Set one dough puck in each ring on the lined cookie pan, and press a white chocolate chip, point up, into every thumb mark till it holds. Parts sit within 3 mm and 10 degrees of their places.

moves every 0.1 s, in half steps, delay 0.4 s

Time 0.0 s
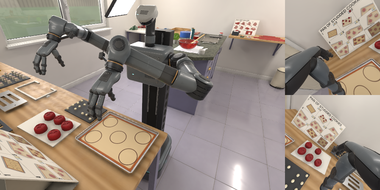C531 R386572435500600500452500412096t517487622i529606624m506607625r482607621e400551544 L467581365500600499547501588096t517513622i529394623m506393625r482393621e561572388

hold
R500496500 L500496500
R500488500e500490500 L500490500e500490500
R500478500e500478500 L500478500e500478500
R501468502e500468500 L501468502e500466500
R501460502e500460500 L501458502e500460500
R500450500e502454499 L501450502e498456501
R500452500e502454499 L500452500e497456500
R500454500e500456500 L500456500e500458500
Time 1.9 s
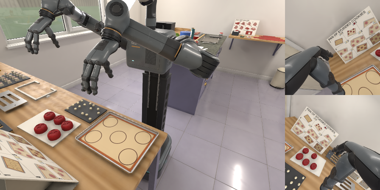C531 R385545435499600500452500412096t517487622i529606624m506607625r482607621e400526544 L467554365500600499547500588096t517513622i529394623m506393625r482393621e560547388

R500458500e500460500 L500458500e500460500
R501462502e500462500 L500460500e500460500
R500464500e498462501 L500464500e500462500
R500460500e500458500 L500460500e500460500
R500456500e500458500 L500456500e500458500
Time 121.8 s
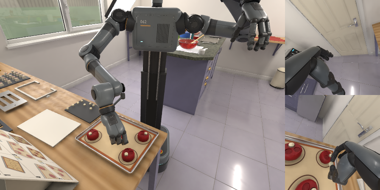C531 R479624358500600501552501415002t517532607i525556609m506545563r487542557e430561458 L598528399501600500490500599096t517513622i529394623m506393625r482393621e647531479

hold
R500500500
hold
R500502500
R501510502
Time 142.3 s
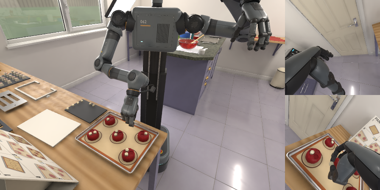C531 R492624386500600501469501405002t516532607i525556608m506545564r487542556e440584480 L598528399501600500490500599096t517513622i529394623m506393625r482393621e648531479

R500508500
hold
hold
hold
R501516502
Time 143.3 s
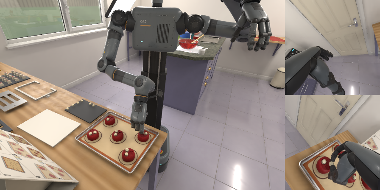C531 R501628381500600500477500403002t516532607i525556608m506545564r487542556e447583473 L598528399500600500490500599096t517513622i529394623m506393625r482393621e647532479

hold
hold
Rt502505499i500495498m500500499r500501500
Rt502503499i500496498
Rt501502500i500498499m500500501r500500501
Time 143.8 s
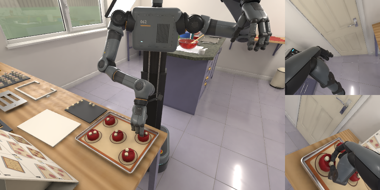C531 R501632381500600500477500403002t516532607i525556609m506545564r487542556e447584474 L598528399500600500490500599096t517513622i529394623m506393625r482393621e647532479

R500502500t500501500i500499500m500500501r500499500
Rt499500500i500501500
R500500500t500499500i500501500
R500496500t500498500i500502500
R501486502t500497500i500502500
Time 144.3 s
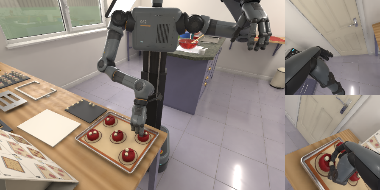C531 R500632381500600500477500403002t517532608i525556609m506545564r486542557e446584474 L598528399500600500490500599096t517513622i529394623m506393625r482393621e647532479

R499476504t500495500i501507500m500500501r500500502
R501478515t501497500m500499505r500499505
R501488523t501500500m500500506r500499505
R501498521m500500506r500499506
R502504512m500500505r500500505
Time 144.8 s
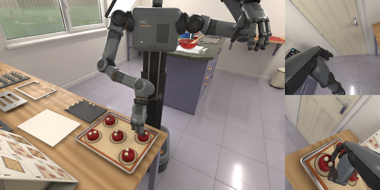C531 R501631382500600500477500403007t516529607i525559609m506545564r487542556e446584474 L598528399500600500490500599096t517513622i529394623m506393625r482393621e647532479

R499514504m500500504r500500504
R497524499m500500503
R495532497502500499500
R494540500
R494538502i500504504
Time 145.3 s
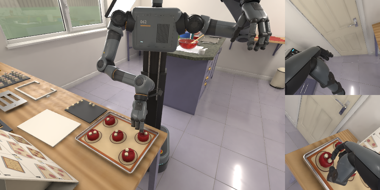C531 R501629386500600500477500403010t517528607i526565609m506544573r487540565e445584477 L598528399500600500490500599096t517513622i529394623m506393625r482393621e647532479

Ri500505506
R498520507
R499508509i500507508
R501498508i500508509
R500490506i501509509
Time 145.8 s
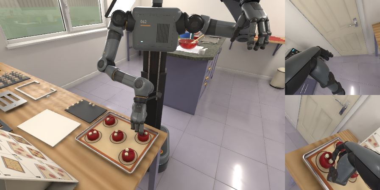C531 R501631384501600498478498403008t517528607i525560602m506544575r487540566e445585477 L598528400500600500490500599096t517513622i529394623m506393625r482393621e647532479

R501482504i501509508
R500476500e495492491
R499480498i500501500
Ri500495495
Ri500494495
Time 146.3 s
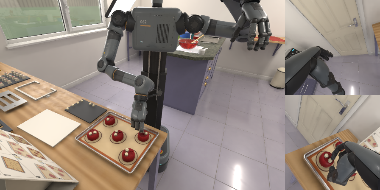C531 R501629386500600500477500403010t517528607i526566611m506544575r487540566e445585477 L598528400500600500490500599096t517513622i529394623m506393625r482393621e647532479

hold
Rt500497500i500502499
R492496507
R480492515500498500500t500497500
R461494528500492500500
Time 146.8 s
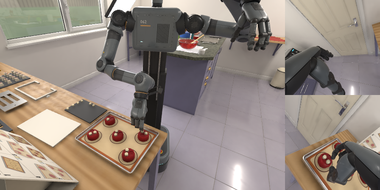C531 R501626386500600500477500403011t517528607i526566610m506544575r487540566e444584476 L598528399500600500490500599096t517513622i529394623m506393625r482393621e647532479

R445496539500486500500
R429498553500484500500
R417500561500484500500e417478575
R412502565500486500500e415466581
R410502565500488500500
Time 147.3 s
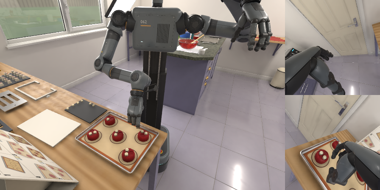C531 R495625390500600500481500402015t517525607i526568609m506544575r487540566e440584480 L598528399500600500490500599096t517513622i529394623m506393625r482393621e647532479

R410500565500490500500
R412500565500492500500
R412500565502494499500
R412502565502494499500
R412502565500494500500e453410574
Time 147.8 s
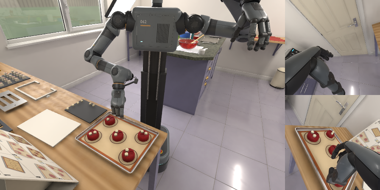C531 R472625407500600500495500400015t517525607i526568609m506544575r487540566e419577500 L598528399500600500490500599096t517513622i529394623m506393625r482393621e647532479

R410502565e460402570
R412502565500498500500
R412504565501498502500
R419512560501496502500
R429524553
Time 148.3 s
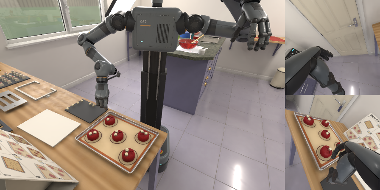C531 R448624424500600500501500400015t517525607i526568609m506544575r487540566e404558523 L598528399500600500490500599096t517513622i529394623m506393625r482393621e647532479

R447536538
R468540523
R485532511
R495520504
R500510500
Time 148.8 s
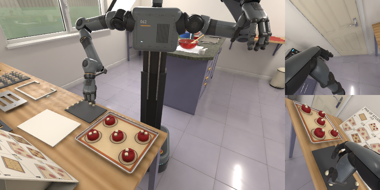C531 R427628440500600500504500400015t517525607i526568609m506544575r487540566e400536537 L598528399500600500490500599096t517513622i529394623m506393625r482393621e647532479

hold
hold
hold
R503508495t500505500i499495500
R503518491
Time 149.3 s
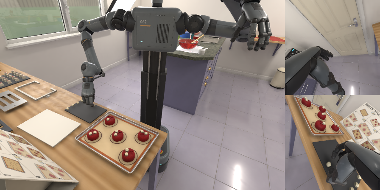C531 R424634442500600500503500400015t517525607i526568609m506544575r487540566e402539540 L598528399500600500490500599096t517513622i529394623m506393625r482393621e647532479

R504518492i499495500
R503514497i499495500
R500508500t500501500i499495500
Rt500502500i499495500
R500500500t500503500i499495500
Rt500503500i499495500
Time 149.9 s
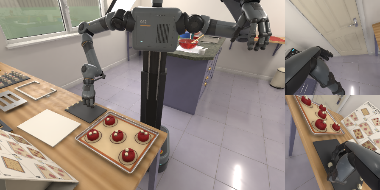C531 R425637441500600500503500400008t517529607i525563609m506544575r487540566e402543539 L598528399500600500490500599096t517513622i529394623m506393625r482393621e647532479

Rt500500499i500499499
Rt501502498i500498497m500500498r500500499
Rt501505497i500496496m500500497r500500497
Rm500500497
Rt501506498i500494498m500500497r500500497
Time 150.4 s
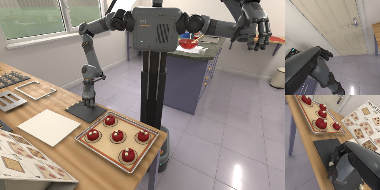C531 R425638441500600500503500400003t517531608i525556610m506544575r487540566e403544539 L598528399500600500490500599096t517513622i529394623m506393625r482393621e647532479

R500498500m500500497r500500497
R500490500m500500497
R500480500500498500500m500500497r500500497
R503464497500494500500
R510450491500490500500m500500497r500501497
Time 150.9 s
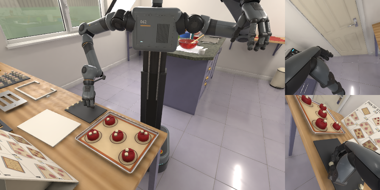C531 R425638441500600500503500400002t517532606i525556608m506544571r487540563e403544539 L598528399500600500490500599096t517513622i529394623m506393625r482393621e647532479

R528448470502486499500
R548454448502480499500m500500497r500501498
R559468436500474500500
R564484431500468500500
R565492430500464500500
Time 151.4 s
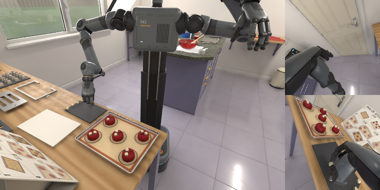C531 R426631440500600500507500400002t517532607i525555609m506544567r487541559e400536537 L598528399500600500490500599096t517513622i529394623m506393625r482393621e647532479

R565496430499462498500
R564498433497462499500
R560498434498464501500
R548506448500470500500
R534514463499476498500
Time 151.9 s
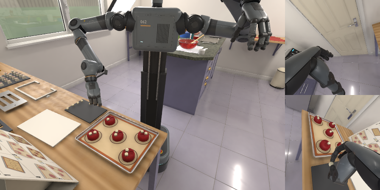C531 R441624424500600501532501405002t517532607i525555609m506544564r487542557e396536518 L598528399500600500490500599096t517513622i529394623m506393625r482393621e647532479

R517518482497486499500
R504514494
R498506501500500500500
hold
R500500500
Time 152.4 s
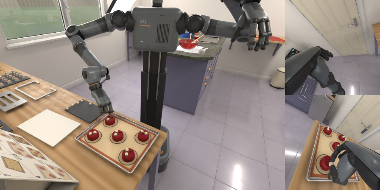C531 R455625409500600501559501419002t517532607i525555609m506544564r487542557e398543499 L598528399500600500490500599096t517513622i529394623m506393625r482393621e648532479

hold
R502502499
R503508497
R505516496
R505518496
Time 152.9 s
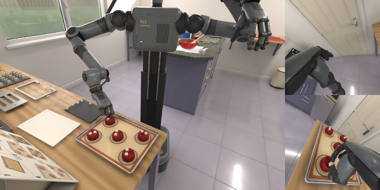C531 R455627408500600500560500420002t517532607i525556609m506544564r487542557e398545498 L598528399500600500490500599096t517513622i529394623m506393625r482393621e647532479

R503516497
R502512499
R501508502
hold
hold
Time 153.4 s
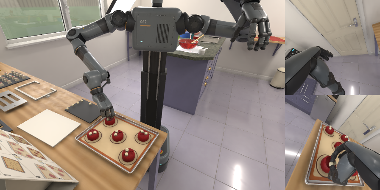C531 R456630407500600500560500420002t517532607i525556609m506544564r487542557e399547497 L598528399500600500490500599096t517513622i529394623m506393625r482393621e647532479

hold
R500502500t501505499r500501500
Rt501502499i500498499
R500500500t500499500i500501500r500499500
R500496500i500502500r500499500
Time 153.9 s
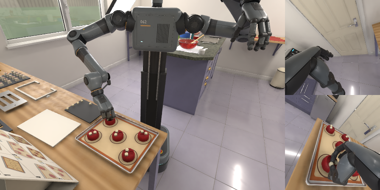C531 R457632407500600500560500420002t517532607i525556609m506544564r487542557e400549497 L598528399500600500490500599096t517513622i529394623m506393625r482393621e647532479

R498488501t500498500i500502500
R497480503t500497500i500502500
R489482510t500495500i500507500m500500502r500500502
R483488514t501498500m500500506r500499505
R485496511t501500501m500499507r500498506
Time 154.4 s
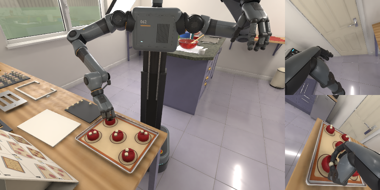C531 R457632407500600501560500420004t517530607i525557609m506544564r487542557e400548497 L598528399500600500490500599096t517513622i529394623m506393625r482393621e647532479

R492504507m500500507r500499506
R496514501t500501500m500500505r500500505
R499524496
R498532494
R497538497i500503503m500500501
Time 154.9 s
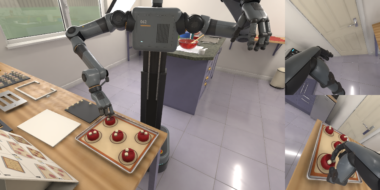C531 R454628410500600500560500420011t517527607i526564609m506544569r487540561e398544499 L598528399500600500490500599096t517513622i529394623m506393625r482393621e647532479

R493536498i500506505
Ri501509508
R489518506i501511510
R489504510i501513511
R490496509i501513511
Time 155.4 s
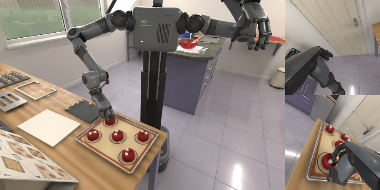C531 R454631409501600499561498421007t517527607i525559603m506544574r487540566e399547498 L598528400500600500490500599096t517513622i529394623m506393625r482393621e647532479

R494492506i501512509
R499484503i501510507
R500476500
R501480497i500498499
Ri499493495
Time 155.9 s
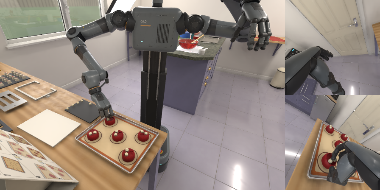C531 R453630410501600500561499420010t517528607i526563607m506544575r487540566e398545499 L598528400500600500490500599096t517513622i529394623m506393625r482393621e647532479

Ri499493495
hold
R498500501t500497500i500502499
R491496505
R478492511500502500500
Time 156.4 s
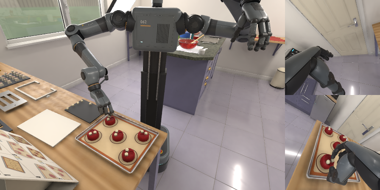C531 R453626410500600500560500420012t517527607i526569612m506544575r487540566e397542499 L598528399500600500490500599096t517513622i529394623m506393625r482393621e647532479

R461492521500510500500
R445496531500520500500
R425500541500528500500
R411500548500534500500
R405502550500536500500
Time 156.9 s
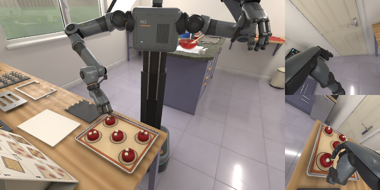C531 R451625411500600500560500420014t517525607i526568609m506544575r487540566e396540501 L598528399500600500490500599096t517513622i529394623m506393625r482393621e647532479

R407502550500536500500
R407502550500538500500
R407502550500538500500
R405504550500538500500
R405506550501538502500
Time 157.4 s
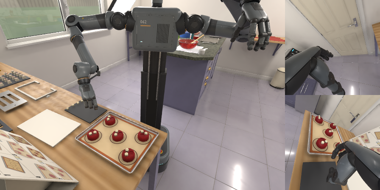C531 R431624422500600500537500407015t517525607i526568609m506544575r487540566e394529515 L598528399500600500490500599096t517513622i529394623m506393625r482393621e647532479

R410514546503540501500
R423524540500538500500
R444534529500532500500
R466540518501524502500
R485532507501512502500
